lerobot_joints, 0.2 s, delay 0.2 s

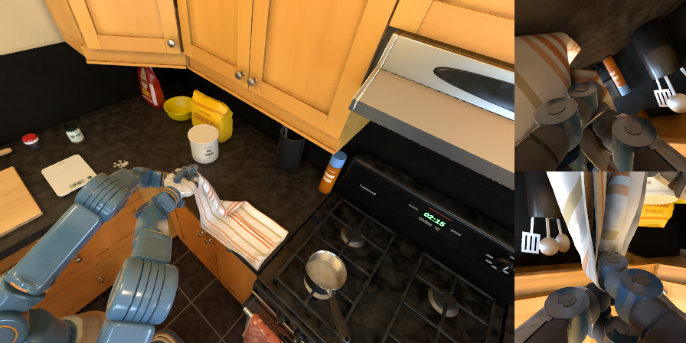R joints -29 58 16 91 30 -51 -138, 611 229 1205, 93 35 -14, -35 94 0, 0, tips 0 4 111, 23 1 115, -22 -8 110. L joints -6 64 -57 86 -61 -79 -72, 656 276 1058, 76 -57 -33, 65 61 44, 0, tips 0 0 113, 22 -6 118, -21 -6 118. Torso joints 271. Camera 296 -293 1870, 53 41 -74, 67 -74 8
{"right_j1.pos": -28.8, "right_j2.pos": 57.6, "right_j3.pos": 16.3, "right_j4.pos": 90.6, "right_j5.pos": 30.3, "right_j6.pos": -51.2, "right_j7.pos": -138.2, "right_grip.pos": 0, "right_thumb_x.pos": 0.0, "right_thumb_y.pos": 3.6, "right_thumb_z.pos": 110.7, "right_index_x.pos": 23.5, "right_index_y.pos": 0.5, "right_index_z.pos": 115.2, "right_middle_x.pos": -22.2, "right_middle_y.pos": -7.5, "right_middle_z.pos": 110.0, "left_j1.pos": -6.1, "left_j2.pos": 63.6, "left_j3.pos": -56.7, "left_j4.pos": 85.8, "left_j5.pos": -60.8, "left_j6.pos": -79.0, "left_j7.pos": -71.7, "left_grip.pos": 0, "left_thumb_x.pos": 0.0, "left_thumb_y.pos": -0.3, "left_thumb_z.pos": 113.3, "left_index_x.pos": 21.6, "left_index_y.pos": -5.6, "left_index_z.pos": 118.1, "left_middle_x.pos": -21.4, "left_middle_y.pos": -6.1, "left_middle_z.pos": 118.0, "t1.pos": 270.5}

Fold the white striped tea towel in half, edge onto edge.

{"right_j1.pos": -29.1, "right_j2.pos": 59.4, "right_j3.pos": 16.2, "right_j4.pos": 88.4, "right_j5.pos": 29.0, "right_j6.pos": -49.7, "right_j7.pos": -137.9, "right_grip.pos": 0, "right_thumb_x.pos": 0.0, "right_thumb_y.pos": 13.2, "right_thumb_z.pos": 101.8, "right_index_x.pos": 15.4, "right_index_y.pos": -10.4, "right_index_z.pos": 107.1, "right_middle_x.pos": -15.6, "right_middle_y.pos": -10.7, "right_middle_z.pos": 108.1, "left_j1.pos": -5.2, "left_j2.pos": 65.4, "left_j3.pos": -59.3, "left_j4.pos": 80.9, "left_j5.pos": -59.0, "left_j6.pos": -78.4, "left_j7.pos": -84.9, "left_grip.pos": 0, "left_thumb_x.pos": 0.0, "left_thumb_y.pos": -12.8, "left_thumb_z.pos": 103.0, "left_index_x.pos": 15.2, "left_index_y.pos": 6.4, "left_index_z.pos": 110.9, "left_middle_x.pos": -15.6, "left_middle_y.pos": 4.9, "left_middle_z.pos": 110.4, "t1.pos": 270.5}
